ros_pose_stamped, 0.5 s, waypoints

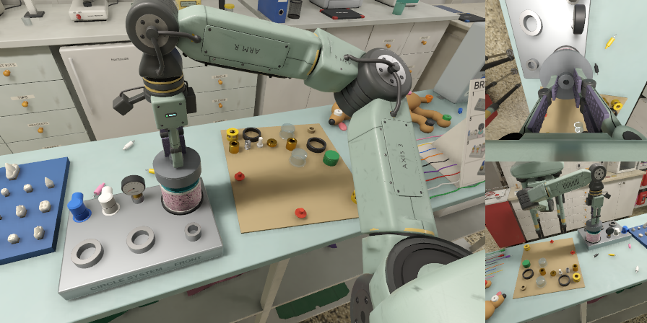R 609 253 189, 0 0 -100, 100 4 0, 26. Base. Camera 192 255 558, 68 -24 -69, -28 -96 5
pose: {position: {x: 0.6091, y: 0.2526, z: 0.1885}, orientation: {x: 0.692, y: 0.722, z: 0.000, w: 0.000}}
gripper: {position: 0.0256}
base: {forward: 0.0000, left: 0.0000, turn_left: 0.000}

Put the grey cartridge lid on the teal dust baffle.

pose: {position: {x: 0.6092, y: 0.2527, z: 0.1768}, orientation: {x: 0.692, y: 0.722, z: 0.000, w: 0.000}}
gripper: {position: 0.0226}
